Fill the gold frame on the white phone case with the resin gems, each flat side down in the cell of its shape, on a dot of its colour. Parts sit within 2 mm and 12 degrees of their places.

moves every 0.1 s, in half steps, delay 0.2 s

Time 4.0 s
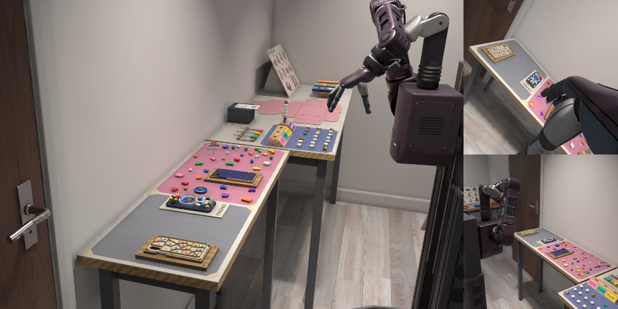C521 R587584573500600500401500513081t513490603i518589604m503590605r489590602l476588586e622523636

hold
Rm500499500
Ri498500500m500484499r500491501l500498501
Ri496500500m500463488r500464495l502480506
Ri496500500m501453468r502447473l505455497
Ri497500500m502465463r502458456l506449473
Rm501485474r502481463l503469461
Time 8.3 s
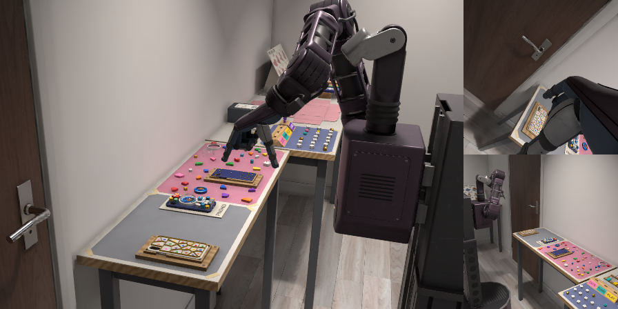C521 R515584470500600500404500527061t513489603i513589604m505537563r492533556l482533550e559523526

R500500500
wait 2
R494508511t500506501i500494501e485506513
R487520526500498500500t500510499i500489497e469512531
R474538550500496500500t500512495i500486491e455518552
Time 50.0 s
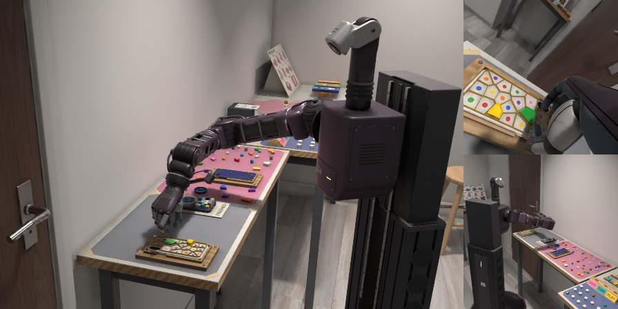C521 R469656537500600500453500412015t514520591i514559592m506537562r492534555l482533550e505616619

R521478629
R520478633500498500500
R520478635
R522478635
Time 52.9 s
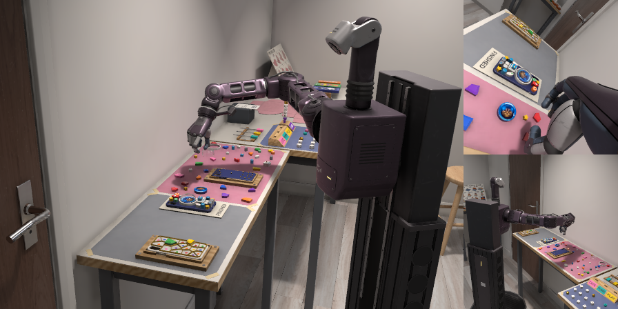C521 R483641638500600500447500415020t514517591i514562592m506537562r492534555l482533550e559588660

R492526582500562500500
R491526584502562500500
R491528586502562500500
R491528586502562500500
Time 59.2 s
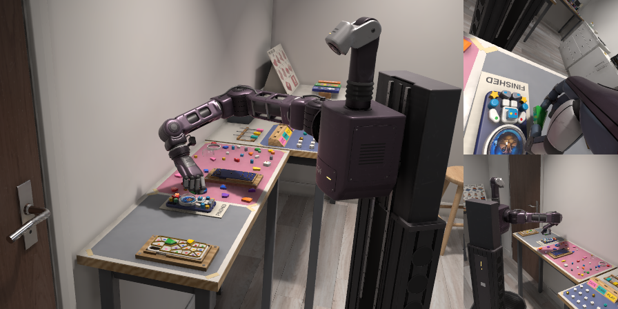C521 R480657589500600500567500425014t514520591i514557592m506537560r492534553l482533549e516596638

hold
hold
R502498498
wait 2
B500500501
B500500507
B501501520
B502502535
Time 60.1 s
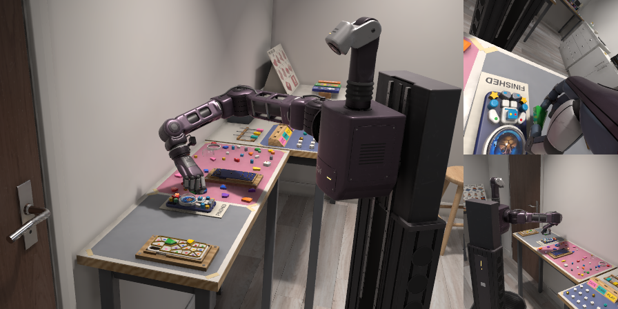C521 R480656588500600500567500426014t514520591i514557592m506537560r492534553l482533549e515596637

B503503548
B503503559
B503504566
B503504570
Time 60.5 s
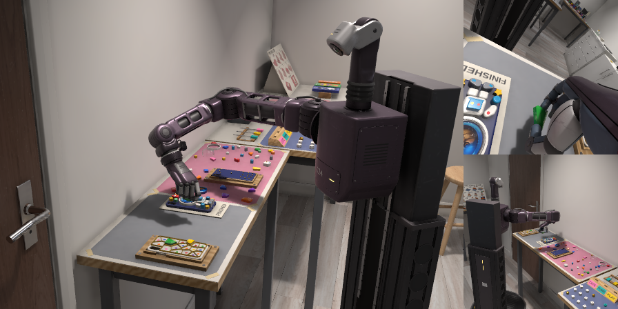C521 R475656570500600500577500436014t514520591i514557592m506537560r492534553l482533549e503596624

B503504572
B503504570
B503504565
B503503558
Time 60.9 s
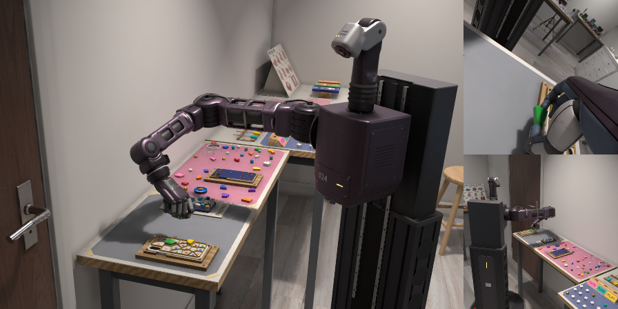C521 R472657541500600500589500454014t514520591i514557592m506537560r492534553l482533549e488596600

B503502547
B502502535
B501501521
hold
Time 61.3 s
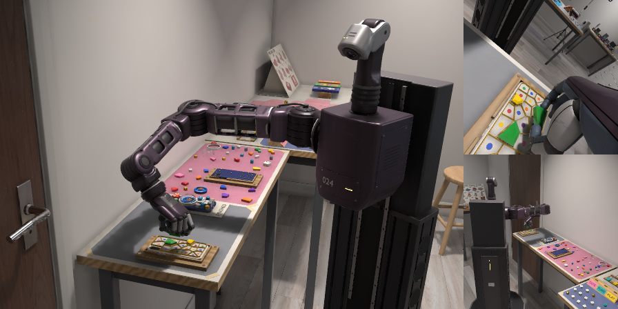C521 R473657521500600500595500468014t514520591i514557592m506537560r492534553l482533549e480596582

R504498501498500500500
hold
hold
hold
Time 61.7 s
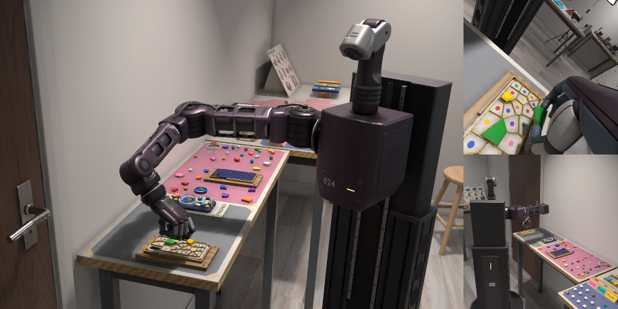C521 R474656520500600500595500469014t514520591i514557592m506537560r492534553l482533549e480596580

R502508498
R502520500
R502526500502498500500e498500491
R500526498e498496489
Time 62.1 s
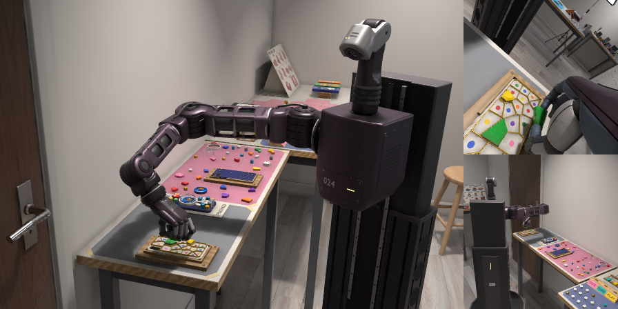C521 R474658519500600500595500469014t514520591i514557592m506537560r492534553l482533549e480597580

R500522498
R500522498
R502516500
R502510500
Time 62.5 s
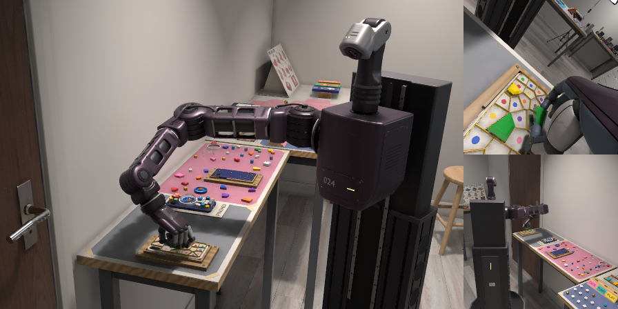C521 R474664519500600500595500470014t514520591i514557592m506537560r492534553l482533549e479598578

hold
hold
hold
Ri500499500
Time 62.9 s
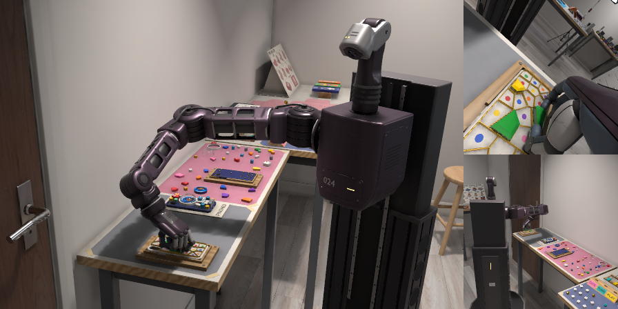C521 R474665519500600500595500470014t514520591i514557592m506537560r492534553l482533549e479598577

Ri500499500
Rt500498500i500502500
Rt500496500i500503499
Ri500503500
Rt500499500i500503500m500500501r500500501
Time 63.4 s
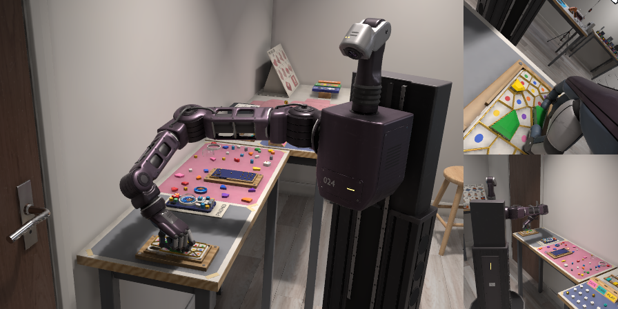C521 R474665519500600500595500470017t514518590i514559592m506537560r492534553l482533549e479598577

R502490498m500500502l500500501
R502474500r500500502
R498460510500508500500e502474519
R491456527500520500500m500500501e510472541
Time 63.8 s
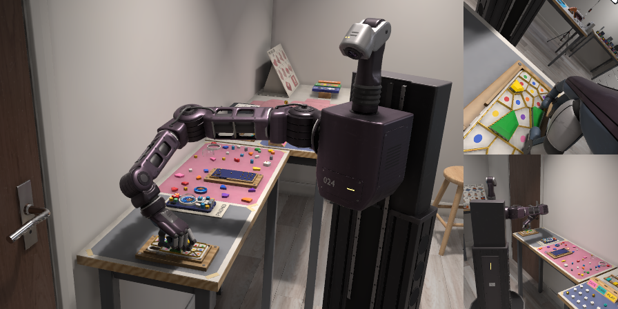C521 R474663519500600500595500470019t514517590i514562592m506536561r492534554l482533549e479597578

R478466549500538500500e520484565
R467484571500556500500e531498588
R461496582500564500500e540504594
R461500582500564500500
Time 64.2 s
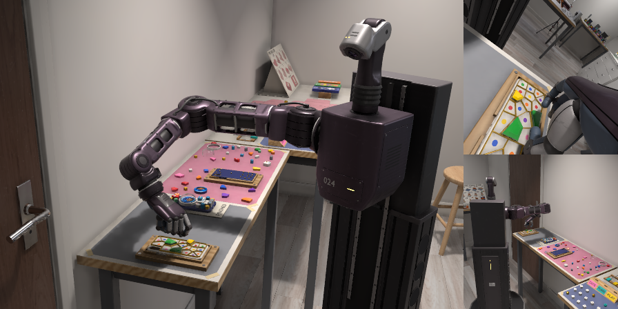C521 R469656529500600500584500446019t514517590i514562592m506536562r492534555l482533550e483594590

R468498567500554500500
R480500547502538500500
R489500524502520500500
R496500507
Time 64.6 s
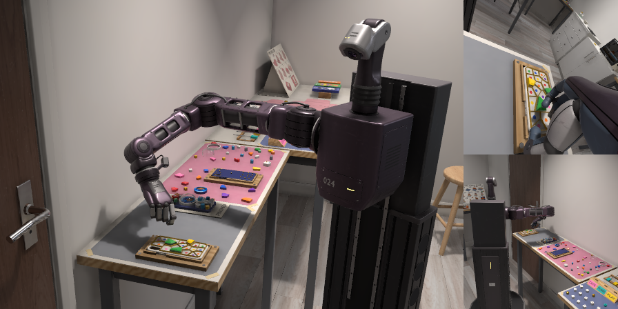C521 R462656543500600500558500418019t514517590i514562592m506536562r492534555l482533550e491595605

hold
hold
B498498497
B493493487
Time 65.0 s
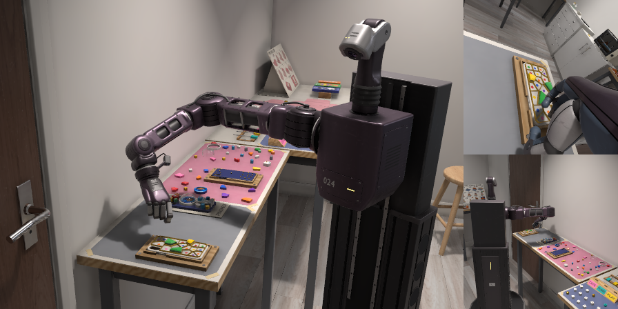C521 R461657544500600500555500417019t514517590i514562592m506536562r492534555l482533550e492595606

B486486472
B478479458
B471473446
B467468438
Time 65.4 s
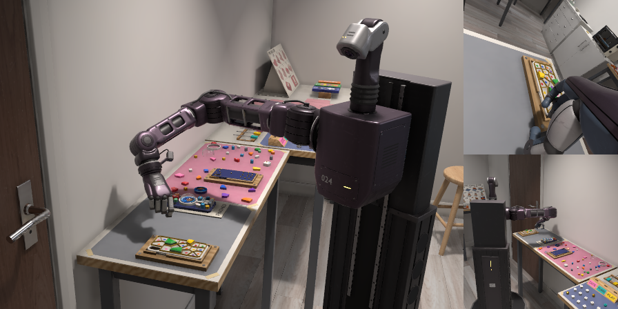C521 R462657562501600501549500413019t514517590i514562592m506536562r492534555l482533550e498595621

B463465431
B462465429
B462466429
B464467432
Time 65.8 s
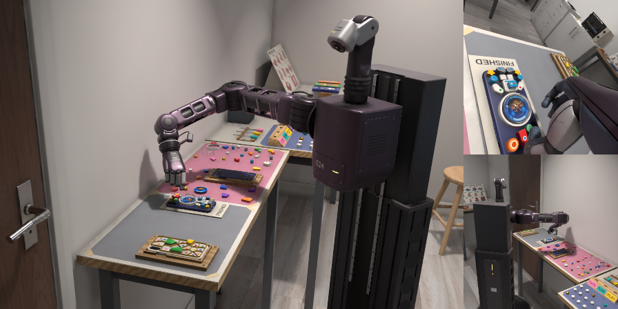C521 R471657611501600500530500405019t514517590i514562592m506536562r492534555l482533550e518595661

B467469438
B472474448
B479480460
B486487474
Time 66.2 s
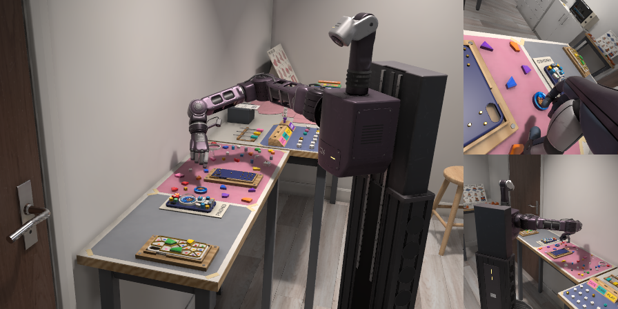C521 R489657653500600500511500401019t514517590i514562592m506536562r492534555l482533550e544595693

B494494488
hold
hold
hold
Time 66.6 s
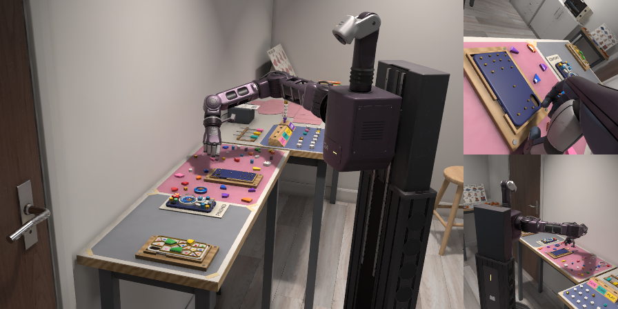C521 R494656663500600500506500400019t514517590i514562592m506536562r492534555l482533550e551595700

hold
hold
hold
R500498498
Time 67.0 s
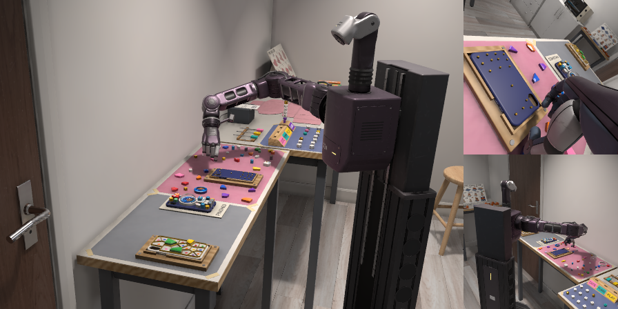C521 R494657662500600500507500400019t514517590i514562592m506536562r492534555l482533550e551595700

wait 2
R491500506
R477504514
R463518521
R460530525
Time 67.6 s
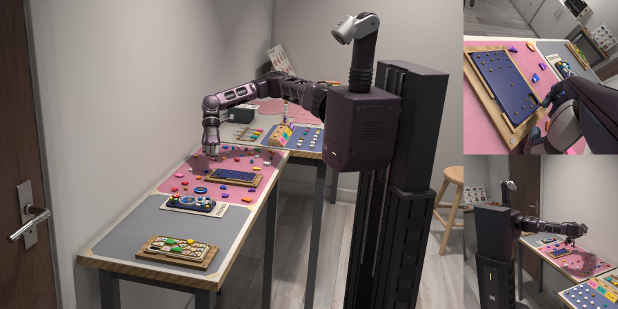C521 R493657664500600500507500400019t514517590i514562592m506536562r492534555l482533550e549595699

R472534517
R489528506
R498516502
hold
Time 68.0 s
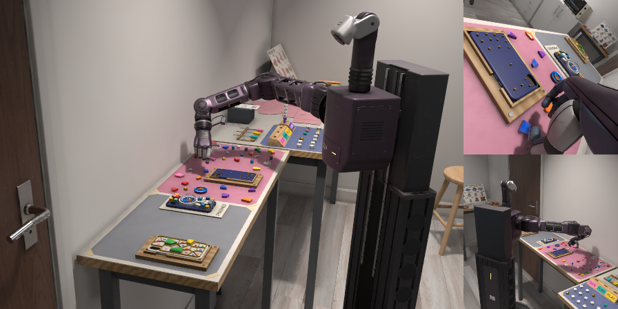C521 R486663668501600500507500400019t514517590i514562592m506536562r492534555l482533550e543597696

hold
hold
hold
R500512498t500504500i500496500
R500524498t500502500i500498500r500500499
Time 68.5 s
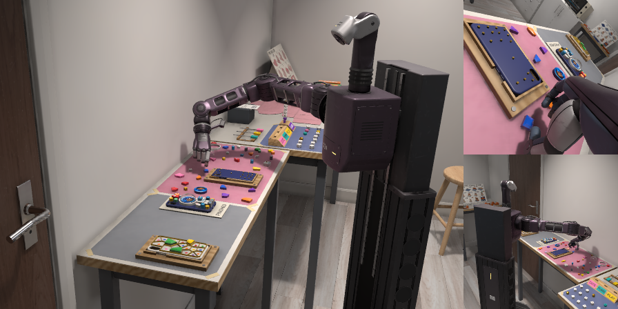C521 R486664668501600500507500400019t514517590i514562592m506536562r492534555l482533550e542597696

R502522498t500503500i500497500r499500500
R502514498t500500499
Rt500502500r500500501
Rt500499500i500498499r501500500
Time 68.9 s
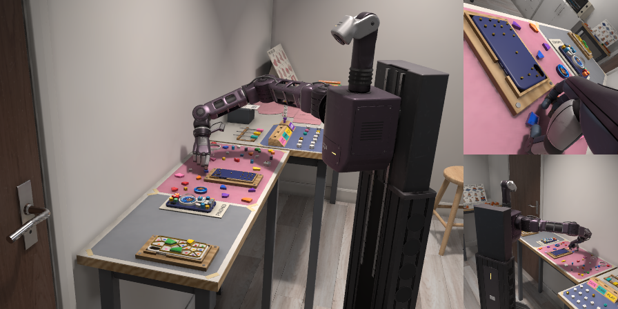C521 R486668668501600500507500400015t514520590i514558592m506536562r491534555l482533550e541598695

Rt500501501i500499500
hold
Ri500501500
R500500498
R500504498500502502500
R500508498
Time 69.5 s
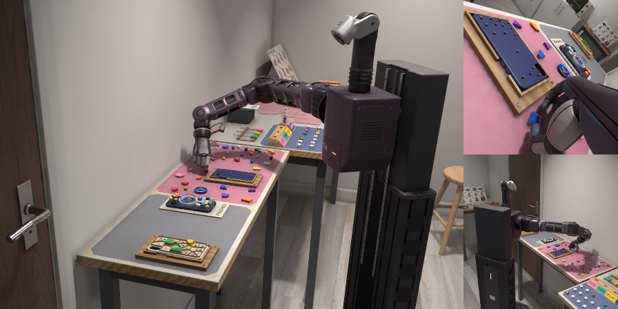C521 R486669668501600500507500400013t514521591i514558591m506536562r492534555l482533550e541598695

R502508498500500500500
R502508498
R502510498
hold
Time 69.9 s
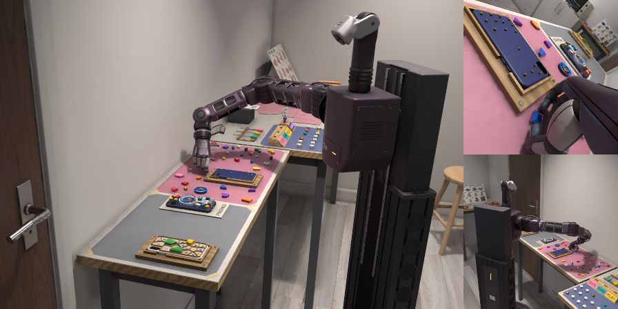C521 R486671668500600500506500400013t514521591i514558591m506536562r492534555l482533550e541599695

R500502498
hold
hold
Rt501505499i501495500
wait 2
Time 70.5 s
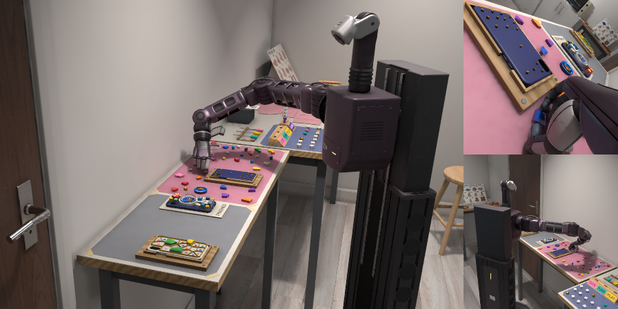C521 R486672668500600500506500400013t514521591i514558591m506536562r492534555l482533550e540599694

Rt500502500i500495500
hold
Rt500498500i500500499
Ri500501499m500500499r499500499l500500499
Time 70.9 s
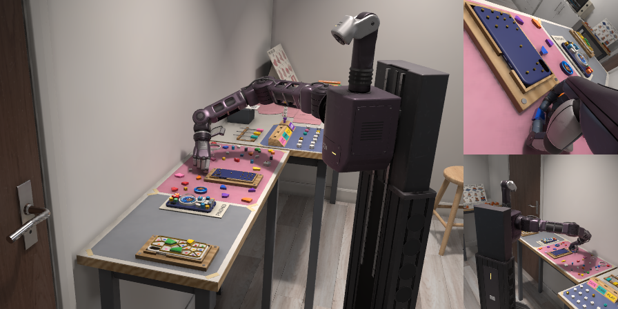C521 R486672668500600500506500400006t514526591i515552592m506536562r492534555l482533550e540599694

Rt500500499i500499499m500500498
Ri500498500r500500499
Rr500500499
Rt500501500
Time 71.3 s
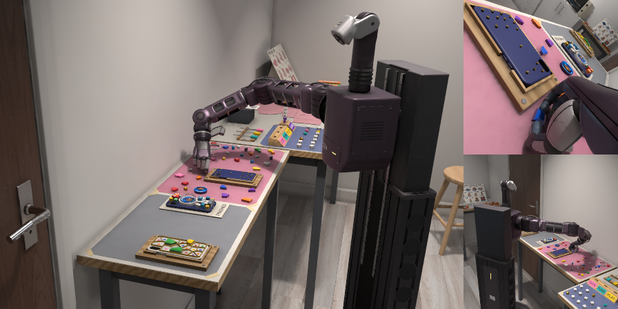C521 R486672668500600500506500400008t514524590i515552591m506537561r491534554l482533549e540599694

hold
R503488496
R501470496
R501450484500502500500
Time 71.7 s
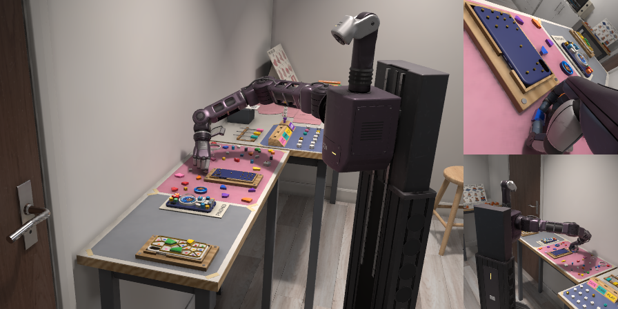C521 R486671668500600500506500400007t514525590i515552591m506536560r492534554l482533549e541599695

R502434462
R503438433500506500500
R503456405500508500500e494484499
R503478384500510500500e480488490
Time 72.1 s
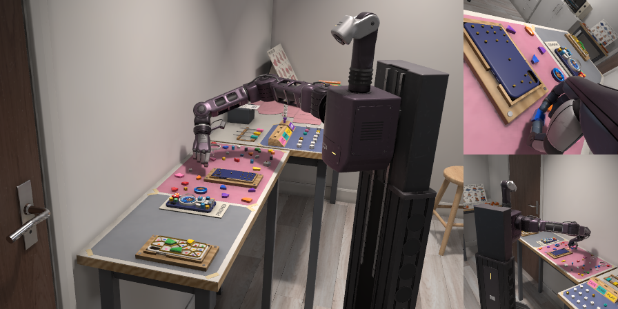C521 R486662664500600500505500400007t514525590i515552591m506536560r492534554l482533549e543597696

R502492376500510500500e467492481
R503498372498510500500e458494473
R503498372498510500500e454492464
R504500370500510500500e447486457
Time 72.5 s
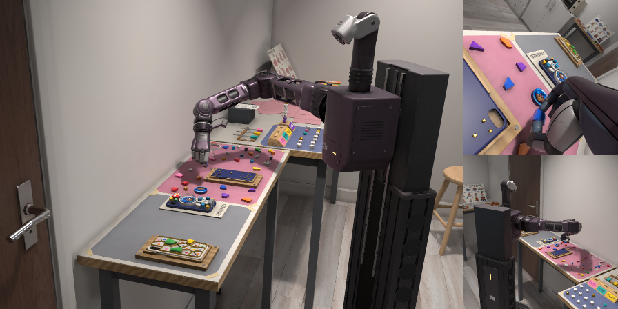C521 R486657639500600501498501400007t514525590i515552591m506536560r492534554l482533549e537594692

R505500371500510500500e440488445
R503498372498510500500e441484439
R503500372498510500500e437482426
R503500372500510502500e438476414
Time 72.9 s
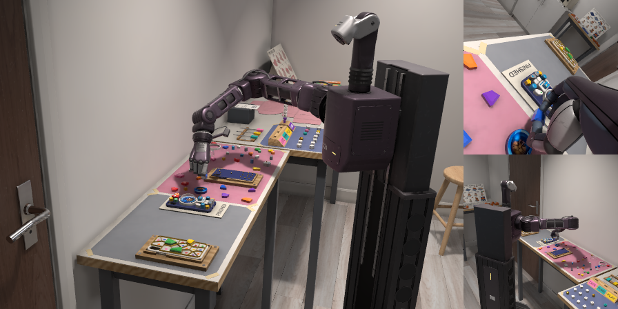C521 R486656616500600501492501400007t514525590i515552591m506536560r492534554l482533549e528591685

R505500373500510502500
R503498372500510500500
R503498372500512500500
R503500372500512502500e463478380
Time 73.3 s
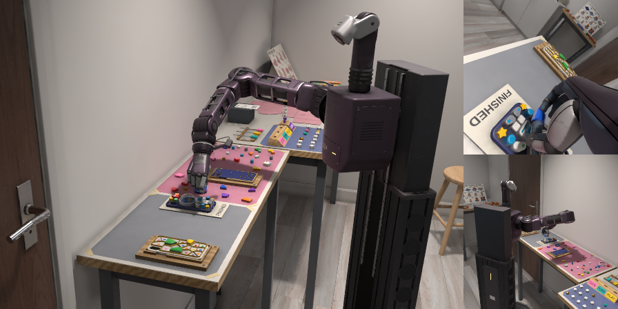C521 R487657586500600500484500401007t514525590i515552591m506536560r492534554l482533549e512586661

R505500373498510502500e473482380
R503498372498510500500e483492382
R503498372500512500500
R501500374500512502500e498522387
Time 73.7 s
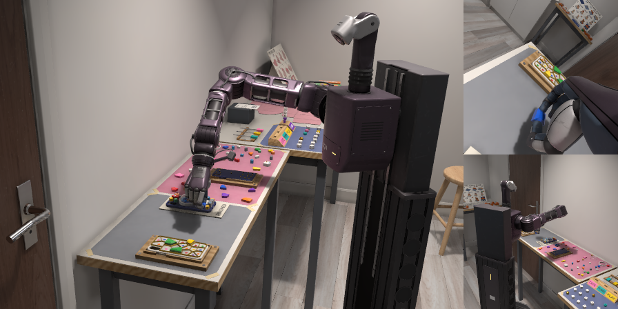C521 R487657562500600500478500402007t514525590i515552591m506536560r492534554l482533549e507583642

R500500376500510502500e505534393
R502508390500510502500
R501522413500508502500
R501530443
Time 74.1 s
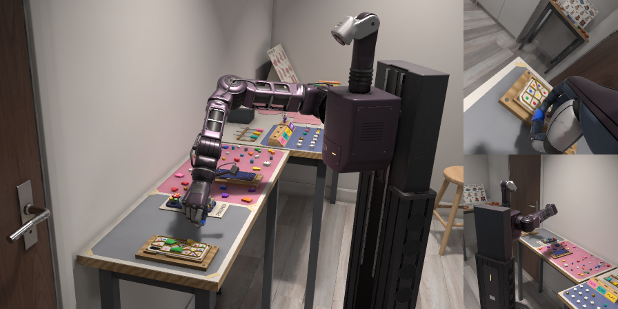C521 R488657536500600500471500404007t514525590i515552591m506536560r492534554l482533549e506586618

R500530471
R500524492498502500500
hold
hold
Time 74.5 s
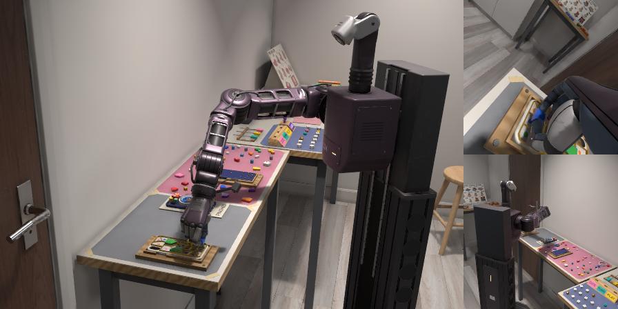C521 R488663522500600500468500405007t514525590i515552591m506536560r492534554l482533549e509594605

hold
hold
hold
hold
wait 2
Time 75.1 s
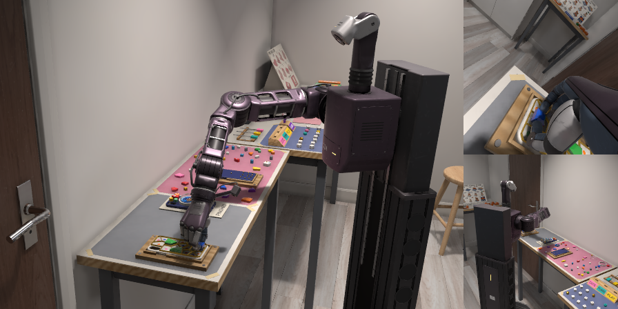C521 R488664522500600500467500406007t514525590i515552591m506536560r492534554l482533549e509595605

R502504500
R502508500
R502508500
R502504500
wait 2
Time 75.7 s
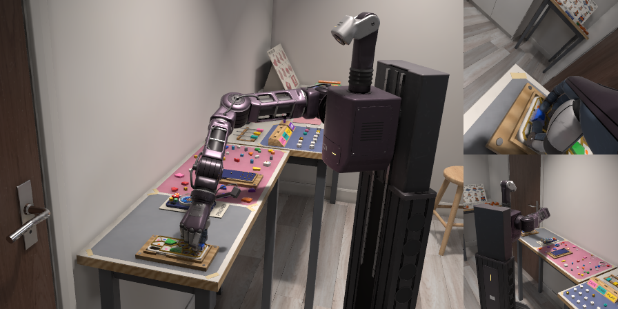C521 R488665523500600500467500406007t514525590i515552591m506536560r492534554l482533549e509596605

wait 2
Rt500499500i500501500
Rt500497500i500503500
hold
Ri500503500
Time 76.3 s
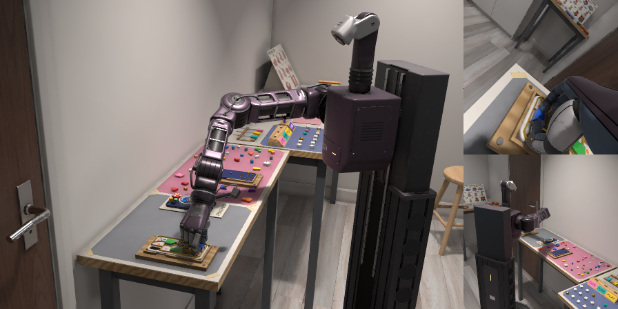C521 R488665523500600500467500406009t514523590i515553592m506536560r492534554l482533549e509596605

Rt500501500m500500501r500500501l500500501
Rt500501500m500500502
Rr500500501
Rr500500501
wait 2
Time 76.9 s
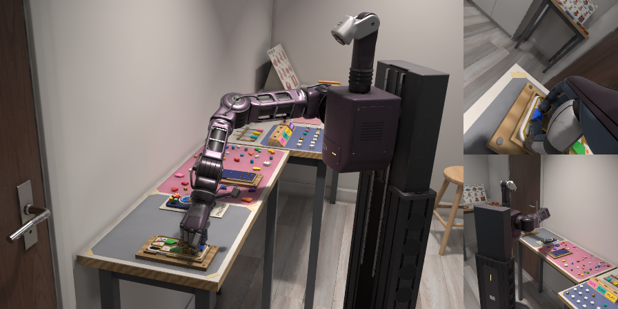C521 R488665523500600500467500406011t514523590i515556592m506536562r492534555l482533549e509596605

R502482500t500494501i499506500
R503466505502498500500
R505456524502490502500t500496500
R509460549500482500500e486470558
R514474582500470500500e482480588
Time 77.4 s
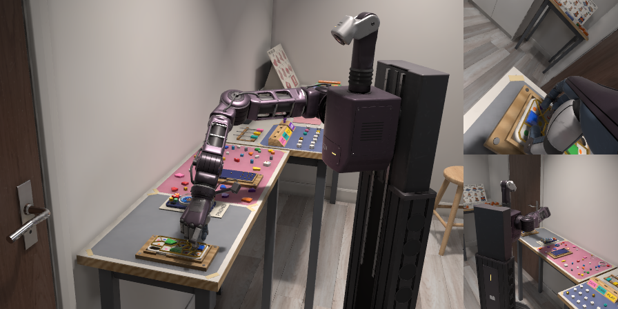C521 R488660524500600500470500405019t514517591i514561592m506536562r492534555l482533550e508592608

R519490608500460500500e484504613
R522498623500452500500e491520627
R524500627500450498500e501530627
R526502627500450498500e511532618
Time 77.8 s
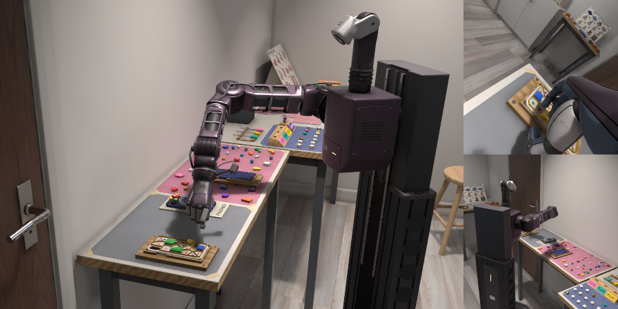C521 R491656545499600500496500400019t514517591i514562592m506536562r492534555l482533550e505591630

R526502627500450498500e520526612
R525500629500450498500
R523498629500450500500
R523502629502448500500
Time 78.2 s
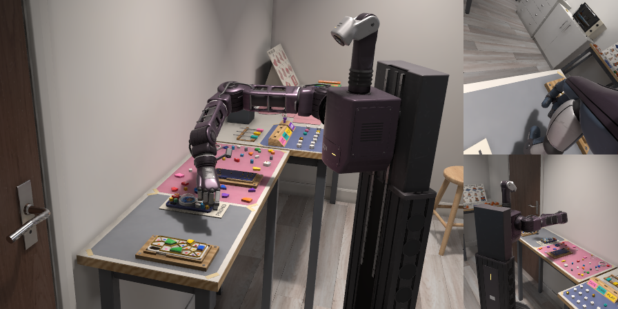C521 R496656572499600499530500405019t514517591i514562592m506536562r492534555l482533550e509596654

R524502627502450498500e538508575
R524502625502450498500e538500567
R523506619502452498500e539500561
R519520600502460498500e533506547
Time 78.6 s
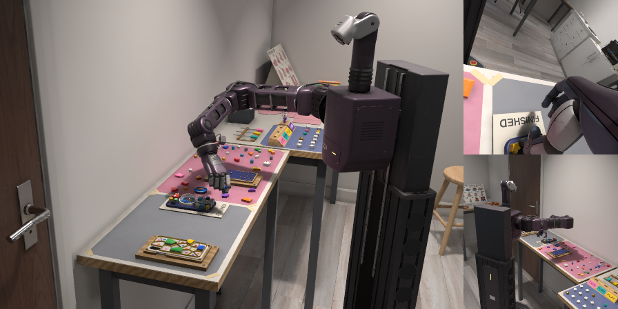C521 R500656599499600499562500422019t514517591i514562592m506536562r492534555l482533550e517598670

R514530574502472498500e519502526
R510536543502484498500e510504512
R505530517500492500500e502502502
R501518504e500500500
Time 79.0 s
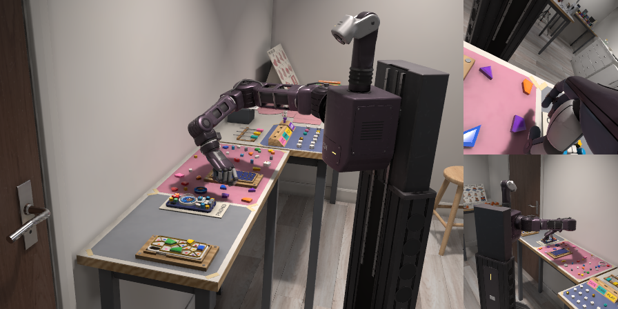C521 R503662615500600500577500437019t514517591i514562592m506536562r492534555l482533550e522599677

hold
hold
hold
hold
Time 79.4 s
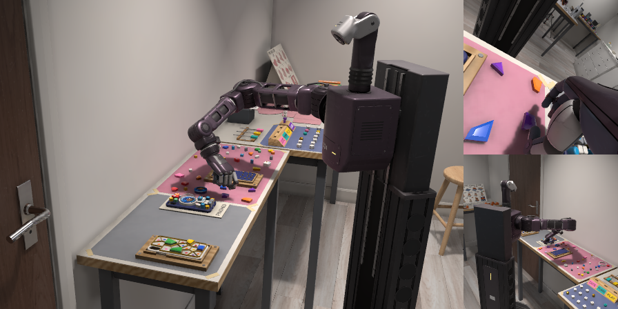C521 R503664616500600499578500438019t514517591i514562592m506536562r492534555l482533550e522599677

hold
hold
R503500496
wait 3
R502520498
R503538496502500500500
R501538496
